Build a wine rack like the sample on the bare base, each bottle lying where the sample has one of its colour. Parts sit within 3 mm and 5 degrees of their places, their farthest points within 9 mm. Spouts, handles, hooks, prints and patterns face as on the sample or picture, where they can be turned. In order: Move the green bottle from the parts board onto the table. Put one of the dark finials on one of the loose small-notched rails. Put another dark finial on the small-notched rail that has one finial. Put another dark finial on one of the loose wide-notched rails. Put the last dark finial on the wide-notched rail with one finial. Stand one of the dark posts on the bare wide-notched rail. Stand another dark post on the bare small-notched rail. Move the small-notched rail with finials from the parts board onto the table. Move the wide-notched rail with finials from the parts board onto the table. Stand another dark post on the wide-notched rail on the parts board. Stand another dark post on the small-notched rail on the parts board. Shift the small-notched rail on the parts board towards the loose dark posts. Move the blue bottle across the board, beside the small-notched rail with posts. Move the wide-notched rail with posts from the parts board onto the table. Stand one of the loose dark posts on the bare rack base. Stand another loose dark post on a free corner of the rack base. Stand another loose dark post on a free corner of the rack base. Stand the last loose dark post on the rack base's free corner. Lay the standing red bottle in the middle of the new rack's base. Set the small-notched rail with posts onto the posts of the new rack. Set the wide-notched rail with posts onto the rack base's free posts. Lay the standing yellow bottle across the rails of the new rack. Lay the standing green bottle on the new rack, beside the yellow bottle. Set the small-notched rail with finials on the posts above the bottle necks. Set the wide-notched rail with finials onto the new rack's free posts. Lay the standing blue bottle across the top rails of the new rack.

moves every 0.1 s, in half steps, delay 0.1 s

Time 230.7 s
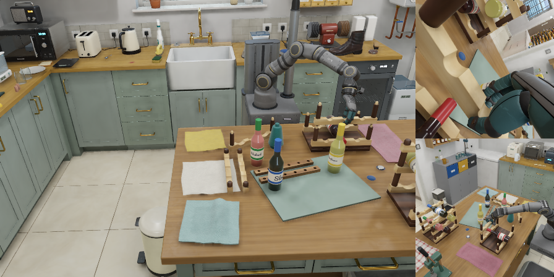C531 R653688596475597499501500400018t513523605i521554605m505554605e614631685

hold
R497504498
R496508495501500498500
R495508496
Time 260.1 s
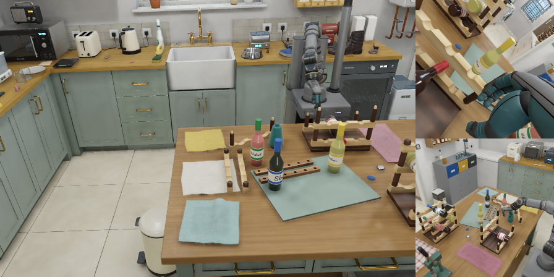C531 R624677620500600500506500400033t512517604i520562605m505562605e638615720

hold
B501497500
B502489500
B505477500
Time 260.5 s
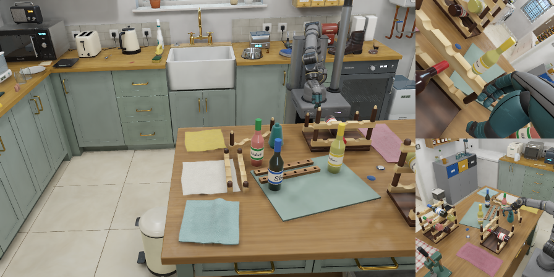C531 R622677620500600500506500400033t512517604i520562605m505562605e637615720

B507466500
B510456499
B511448499
B513441500
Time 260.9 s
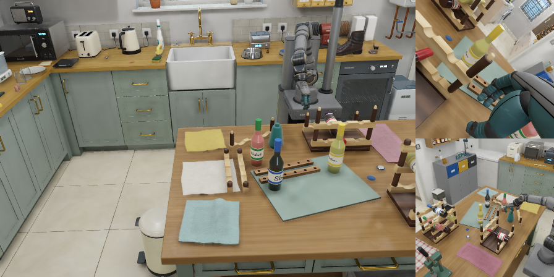C531 R604677616500600500506500400033t512517604i520562605m505562605e618615716

B514438500
B514437499
B513438499
R500500500 B512442500
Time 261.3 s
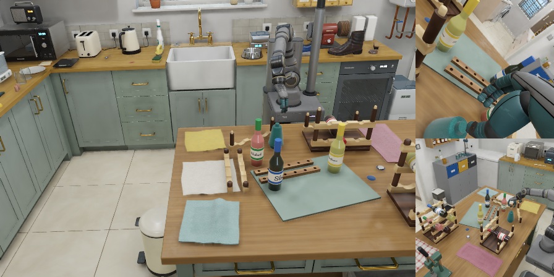C531 R580678610500600500506500400033t512517604i520562605m505562605e598615711

B511448500
B510456500
B508466500
B505477500
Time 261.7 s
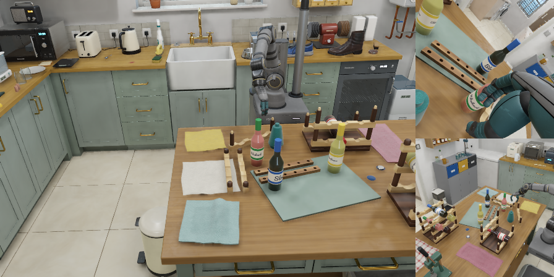C531 R558678605500600500506500400033t512517604i520562605m505562605e575615706

B502488500
hold
hold
hold
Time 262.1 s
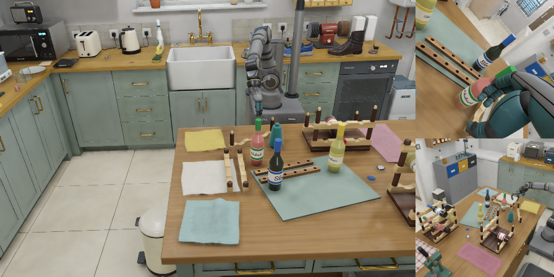C531 R554678604500600500506500400033t512517604i520562605m505562605e569615704

hold
R496522509500490500500
R495546521500480500500
R491572533500470500500
